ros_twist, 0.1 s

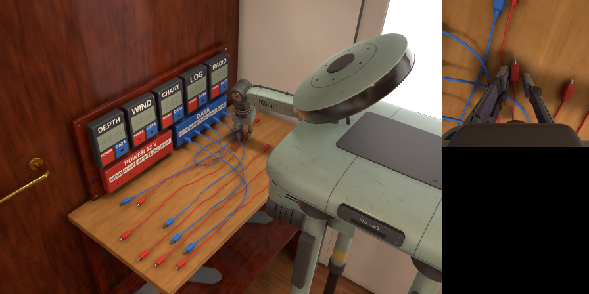R 676 -418 826, 6 -23 -97, -96 -27 0, 25. Base. Camera -122 740 1832, 50 -62 -61, -78 -63 0

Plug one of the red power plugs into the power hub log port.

twist: {linear: {x: 0.002, y: 0.000, z: -0.010}, angular: {x: 0.00, y: 0.00, z: 0.00}}
gripper: {position: 0.025}
cmd_vel: {linear: {x: 0.000, y: 0.000}, angular: {z: 0.00}}
